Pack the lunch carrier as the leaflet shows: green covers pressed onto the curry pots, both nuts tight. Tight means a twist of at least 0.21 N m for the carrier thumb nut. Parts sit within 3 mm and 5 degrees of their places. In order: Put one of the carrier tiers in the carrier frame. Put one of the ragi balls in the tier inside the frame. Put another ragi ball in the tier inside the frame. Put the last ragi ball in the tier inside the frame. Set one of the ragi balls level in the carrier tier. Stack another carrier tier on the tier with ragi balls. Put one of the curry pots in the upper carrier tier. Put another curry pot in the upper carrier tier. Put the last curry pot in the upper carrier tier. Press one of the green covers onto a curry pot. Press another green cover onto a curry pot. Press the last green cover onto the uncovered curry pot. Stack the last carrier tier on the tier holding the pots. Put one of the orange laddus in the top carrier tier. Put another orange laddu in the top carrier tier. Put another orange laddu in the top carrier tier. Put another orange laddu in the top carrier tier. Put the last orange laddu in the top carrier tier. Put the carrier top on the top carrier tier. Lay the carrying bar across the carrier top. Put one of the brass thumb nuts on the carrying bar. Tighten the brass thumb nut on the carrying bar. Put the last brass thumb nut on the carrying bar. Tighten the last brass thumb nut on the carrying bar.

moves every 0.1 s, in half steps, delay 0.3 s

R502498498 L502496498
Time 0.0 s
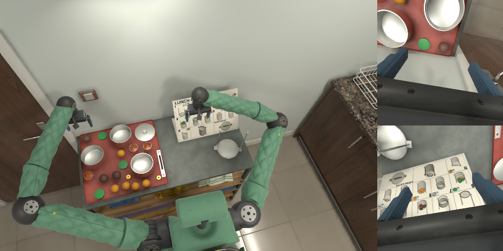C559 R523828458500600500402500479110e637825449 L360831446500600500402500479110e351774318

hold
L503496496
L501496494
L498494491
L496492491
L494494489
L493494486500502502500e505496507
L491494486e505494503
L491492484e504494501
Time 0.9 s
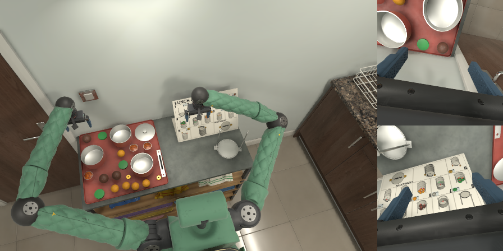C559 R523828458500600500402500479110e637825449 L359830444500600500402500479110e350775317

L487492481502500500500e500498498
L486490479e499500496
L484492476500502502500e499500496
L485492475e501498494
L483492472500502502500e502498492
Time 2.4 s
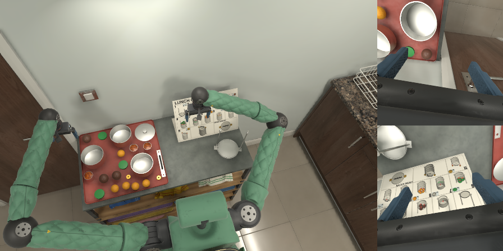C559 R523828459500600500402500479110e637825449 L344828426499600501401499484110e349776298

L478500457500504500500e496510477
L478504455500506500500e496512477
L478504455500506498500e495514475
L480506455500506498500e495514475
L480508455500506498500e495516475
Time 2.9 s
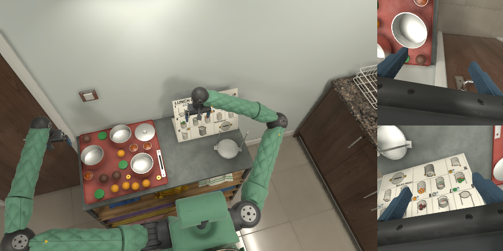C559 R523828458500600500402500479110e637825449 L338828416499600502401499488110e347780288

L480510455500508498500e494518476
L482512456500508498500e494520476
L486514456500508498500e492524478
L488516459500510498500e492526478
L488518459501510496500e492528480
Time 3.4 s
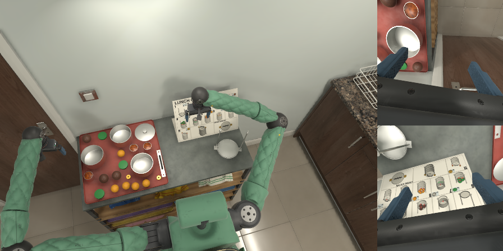C559 R523828458500600500402500479110e637825449 L332831405501600503400501494110e346785278

L490520459501510496500
L493522462501510496500
L494524466501512496500
L496524469501512496500
L498526469501512496500e488536487
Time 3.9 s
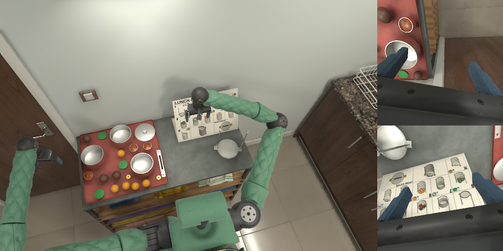C559 R523828458500600500402500479110e637825449 L328837394505600504400505503110e345793268

L502528472501514496500e486542489
L503530474501514496500e484548491
L505528476501514496500e483552493
L504528478501514496500e485550495
L505528483503514496500e484552497
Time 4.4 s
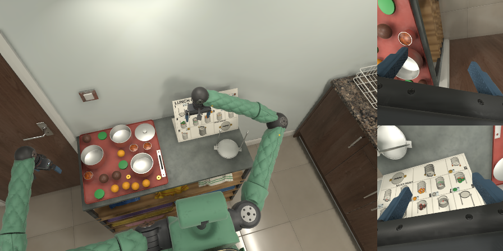C559 R523828458500600500402500479110e637825449 L327844387509600504401508513110e343801261

L507526485503514495500e484552499
L508524489503514495500e483552503
L510526492503514496500e482554507
L511526496503514496500e482556509
L513524498503514496500e483552513
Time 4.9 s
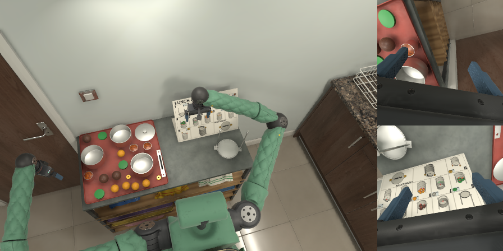C559 R523828458500600500402500479110e637825449 L327852383513599505404512526110e341812256

L514524501503514496500e483554515
L516520501503514496500e484548517
L517520505503516496500e484548519
L519520508503516496500e483548523
L520518510504518499500e485544524
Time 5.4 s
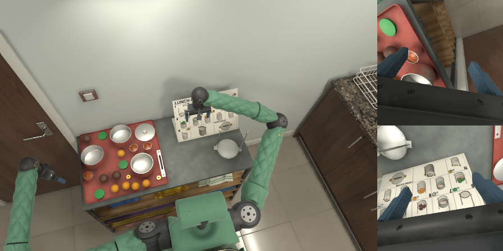C559 R523828459500600500402500479110e637826449 L330860382518598506409514539110e339823255

L520516510504516499500e486538528
L522514513502516498500e486538530
L526512515502518498500e485536534
L526512515502518498500e486536532
L525510517504518499500e486536530
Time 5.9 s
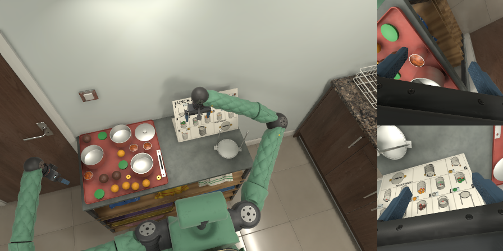C559 R523828458500600500402500479110e637826449 L334866385521598506415515551110e336833257

L525506519504518501500e487530534
L525506517504518501500e489522536
L527506518502518500500e487526536
L527500520504518503500e489520536
L529498520504518503500e488516538
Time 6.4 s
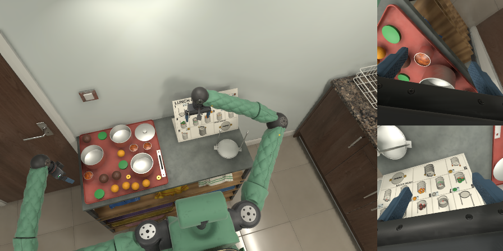C559 R523828458500600500402500479110e637825449 L340869390522597505426514566110e333841263

L527500518502518502500e489514536
L525498517502516502500e489512536
L525496519504516503500e491508537
L525494519504516503500e491506537
L525492517502518502500e491506537
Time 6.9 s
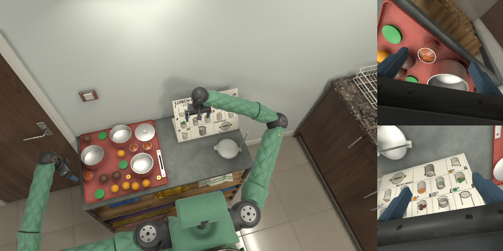C559 R523828458500600500402500479110e637825449 L346871395522598503437511577110e331845269

L527492518501518504500e490504539
L526492515503516505500e493500535
L524490515503514505500e493500533
L522488514503514505500
L522488514501514504500
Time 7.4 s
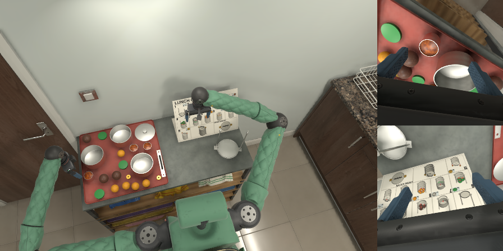C559 R523828459500600500402500479110e637825449 L352870400519598502449508586110e330847277

L522488513501516504500
L520488512501514506500
L520486512501514506500e498494532
L518486510501512504500
L516486509501512504500
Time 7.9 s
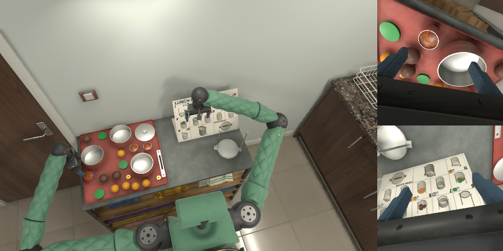C559 R523828459500600500402500479110e637825449 L357868404515599501461505592110e329847283

Re493506503 L517488507501512506500e497486526
L516486509501512506500e499482524
L517484507501512506500e500482522
L517484507501512506500e501484527
L515484507501512506500e499484524
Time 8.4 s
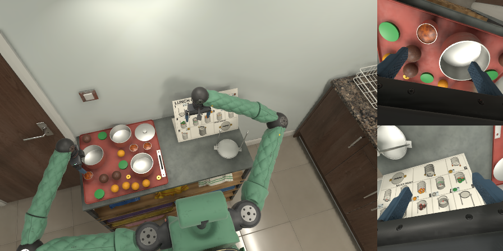C559 R523828458500600500402500479110e637825449 L361866407512599500470503595110e328845288

L513484505501510506500e500482522
L513484505501508504500
L512488502501508504500
L510490502499508504500
L510488502499506504500
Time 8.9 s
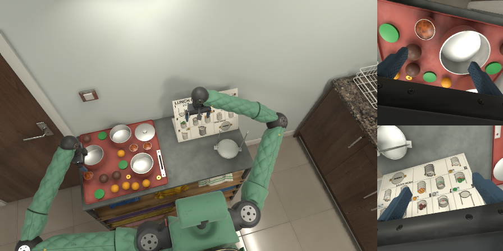C559 R523828459500600500402500479110e637825449 L364863409506600500479501598110e328842291

L507488504501504504500
L508488502501506504500e501484515
L508490502
L508490502500504502500
L506492501500504502500
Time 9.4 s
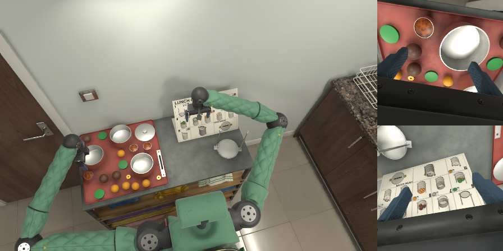C559 R523828459500600500402500479110e637825449 L366861410503600500484500599110e328840294

L504492499500504502500
L504492499500502502500
L504494499500502502500
L504494499
hold
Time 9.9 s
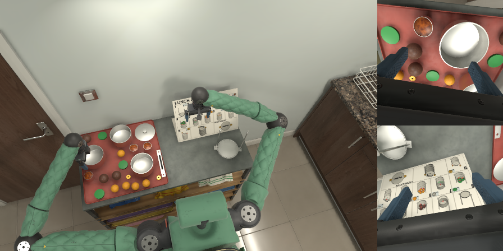C559 R523828459500600500402500479110e637825449 L367859411501600500488500599110e328838295

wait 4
L505494497
hold
L505494497
hold
hold
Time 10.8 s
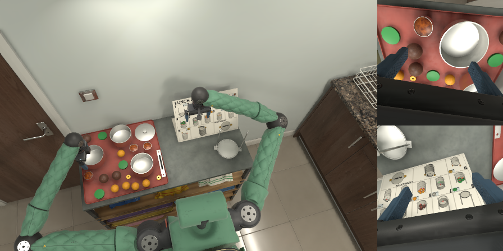C559 R523828458500600500402500479110e637825449 L367859411501600500489501599110e328837295

R507498497 L502498498502500502460
R524496494e521488488 L502514498502500502460
R547494489e549470469 L502534498500500500460
R576492485e583450443 L502554498500500500460
R596492480e601442424 L502562498502502500460
R608492481e605442411 L503554496502502500460
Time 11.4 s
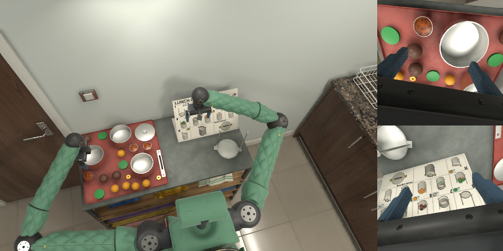C559 R524828458500600500402500479110e639824448 L367860411500600500489500599104e328838295

R610492479e602454408 L502540498500500500477
R608492481e589484420 L502518500
R606492480e576514436
R605494482e571530441
R604494480e567536442
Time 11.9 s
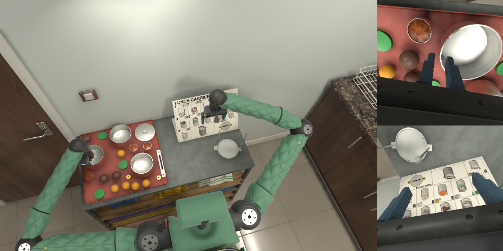C559 R548827454500600500402500479110e665811428 L367874410500600500490500599020e328842292

R608492479e565538438
R606494478e562536435
R606494480
R604494480
R593494482
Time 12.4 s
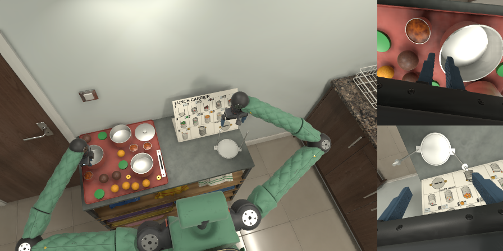C559 R575825449500600500402500479110e685817409 L367874411500600500490500599020e328842293

R580494485e535520446
R572496488e532502441
R558494487e527496448
R547494489e520498459
R541496490e515498466
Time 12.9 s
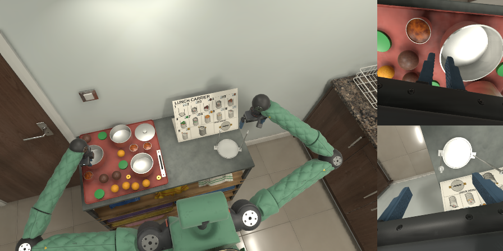C559 R599824445500600500402500479110e698826392 L368874411500600500490500599020e328842293

R540498492e515496464
R540496492e513492464
R536496491e512496468
R532496492e509496473
R530496494e509496475
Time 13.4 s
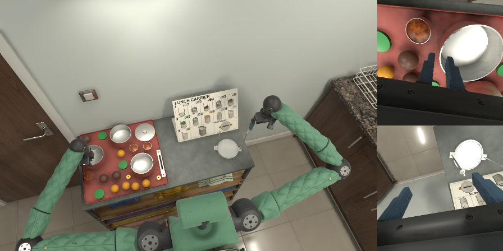C559 R612824443500600500402500479110e704826380 L368874411500600500490500599020e328841293

R530496494e507490475 L500498498
R528496493e507492477
R528496493e507494477
R525498495e506498481
R519496496e502494488
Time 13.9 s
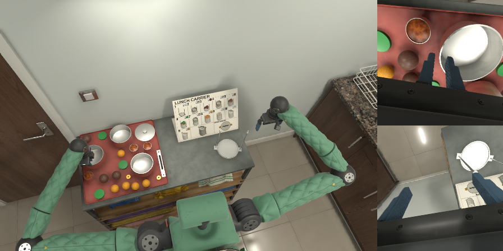C559 R619824441500600500402500479110e708826371 L368874411500600500490500599020e328842293

hold
hold
hold
hold
hold
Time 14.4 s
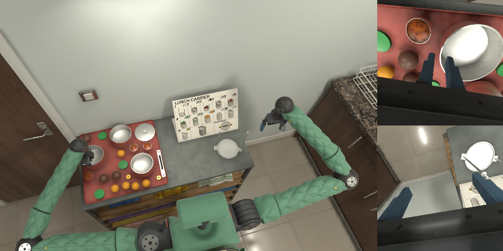C559 R625823441500600500402500479110e709826367 L368874411500600500490500599020e328841293

hold
hold
L498498498
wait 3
L500520500
L498544500
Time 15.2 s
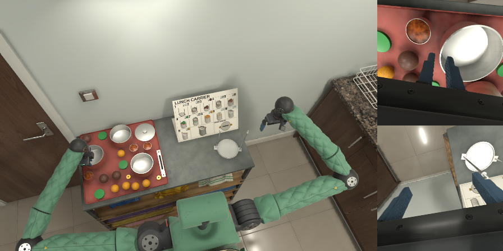C559 R625823441500600500402500479110e709826367 L367874410500600500490500599020e328842293

L498558500
L498554500
L500542500
L500528498
L500510498
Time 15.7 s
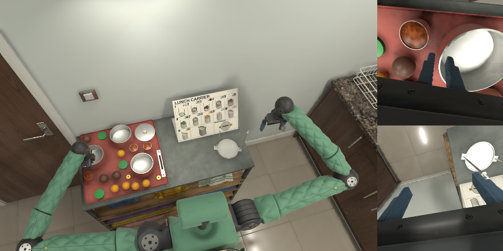C559 R625823441500600500402500479110e709826367 L367882411500600500490500599020e328843292

L500502498
hold
hold
L500496498500500500480
hold
hold
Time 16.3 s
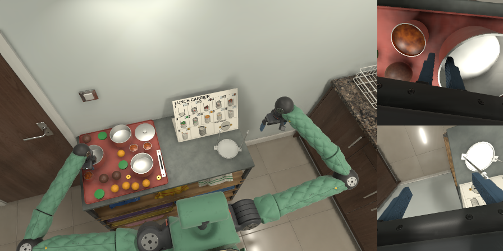C559 R625823441500600500402500479110e709826367 L367889411500600500490500599020e328844291

hold
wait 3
R500492498 L500492498e503484507
R500484498e500482500 L500484498e498476508
R500476498e500472502 L500474498e500470508
R501470496e500466502 L502470498e498468508
